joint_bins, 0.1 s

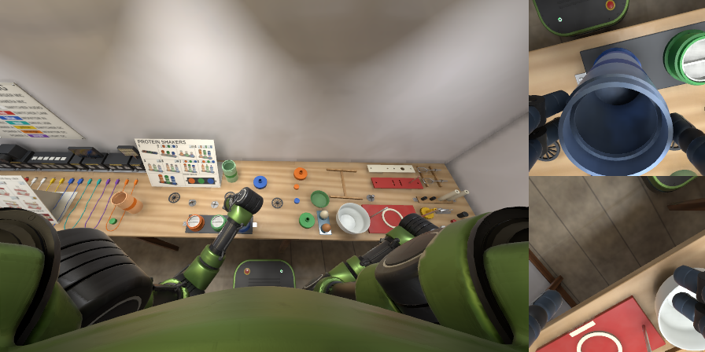R joints 59 -14 125 -34 -89 -126, 190 -520 213, 0 0 -100, 48 88 0, 88, tips 0 -53 145, 12 52 147, -12 52 147. L joints -34 -11 117 -42 -111 -89, 356 117 177, 0 0 -100, 34 94 0, 73, tips 0 46 146, 12 -45 147, -12 -45 147. Torso joints 829. Base. Camera 99 -1 968, 51 0 -86, 0 -100 0

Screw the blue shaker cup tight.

128 128 128 128 128 128 179 128 128 128 128 128 128 128 128 128 129 121 134 134 153 100 113 128 125 127 128 131 128 128 131 128 128 128 128 128
